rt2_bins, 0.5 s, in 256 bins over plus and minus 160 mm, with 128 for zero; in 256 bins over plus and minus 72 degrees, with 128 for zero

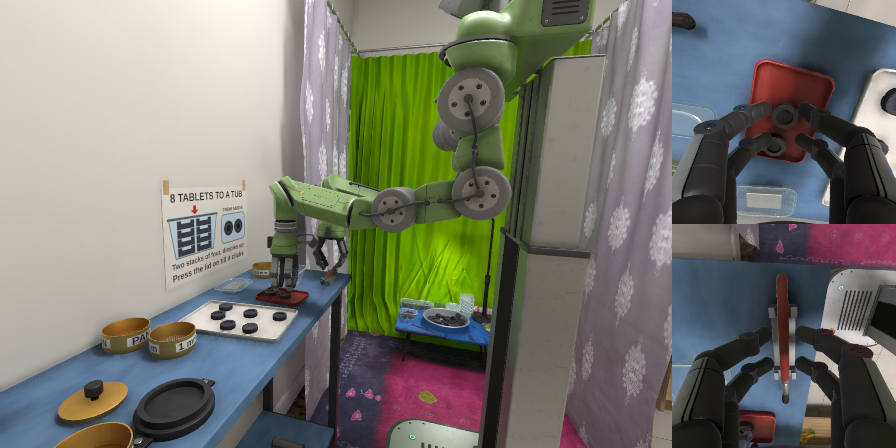R 444 -82 51, 0 0 -100, -100 -6 0, 22, tips 18 -19 147, 18 19 147, -18 19 147, -18 -19 147. L 513 122 40, 0 0 -100, -18 98 0, 25, tips 18 21 146, 18 -20 147, -18 -20 147, -18 20 147. Base. Camera 155 894 338, 27 -95 -15, -96 -27 3

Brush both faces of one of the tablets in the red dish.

0 128 129 112 128 128 127 235 128 134 128 128 122 128 128 122 128 128 134 128 128 128 114 128 128 128 229 128 122 128 128 134 128 128 134 128 128 122 128 128 128 128
